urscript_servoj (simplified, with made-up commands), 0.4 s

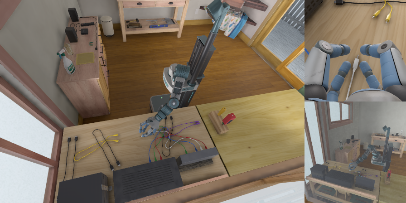R joints -77 15 39 100 28 0 163, 500 572 68, 69 28 -67, -17 -84 -52, 36, tips 0 -28 157, 27 0 157, 0 27 157, -28 0 157. Torso joints 557. Base. Camera 592 971 1083, -18 -54 -82, -97 22 7
servoj([-1.3380, 0.2655, 0.6784, 1.7504, 0.4855, 0.0002, 2.8503])
rq_move(198)
set_thumb([0.000, -0.028, 0.157])
set_index([0.027, 0.000, 0.157])
set_middle([0.000, 0.027, 0.157])
set_ring([-0.028, 0.000, 0.157])
set_torso([0.557])
set_base([0.000, 0.000, 0.0000])

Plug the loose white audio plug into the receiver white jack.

servoj([-1.3388, 0.2657, 0.6950, 1.7520, 0.4863, -0.0169, 2.8602])
rq_move(197)
set_thumb([0.000, -0.027, 0.157])
set_index([0.028, 0.000, 0.158])
set_middle([0.000, 0.028, 0.157])
set_ring([-0.028, 0.000, 0.158])
set_base([0.000, 0.000, 0.0002])
